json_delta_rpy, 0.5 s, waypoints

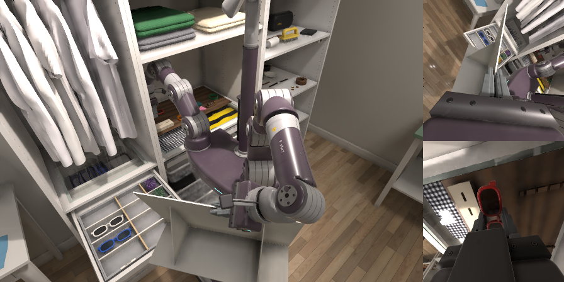R 39 -686 143, 0 1 -100, -3 -100 -1, 35. L 327 282 462, 23 -72 -65, -70 -59 40, 7. Base. Camera 549 560 959, -47 -62 -63, -78 63 -4

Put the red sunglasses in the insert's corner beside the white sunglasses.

{"right": {"position": {"x": 0.0, "y": 4.9, "z": 3.3}, "rotation": {"roll": -0.2, "pitch": 0.0, "yaw": 0.0}, "grip": 0.01}, "left": {"position": {"x": 0.0, "y": 6.7, "z": -0.8}, "rotation": {"roll": -0.6, "pitch": 0.1, "yaw": 0.0}, "grip": 0.00}, "base": {"forward": 4.4, "left": 86.8, "turn_left": -0.4}}
